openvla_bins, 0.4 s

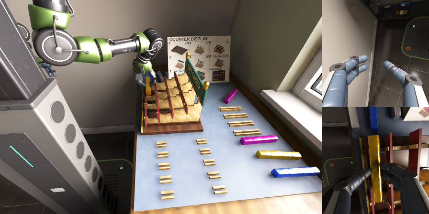R -73 -125 788, 15 63 76, 98 -19 -3, 19, tips 0 -18 145, 12 19 146, -12 18 146. L -594 -154 790, 7 42 90, 10 90 -43, 36, tips 0 27 146, 12 -26 147, -12 -26 147. Base. Camera 523, 1 -77 -64

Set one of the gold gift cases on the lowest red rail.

129 130 129 131 128 125 9 128 128 128 128 128 128 128 128 128 128 128 128 128 128 128 73 128 128 128 128 128 128 128 128 128 128 128 128
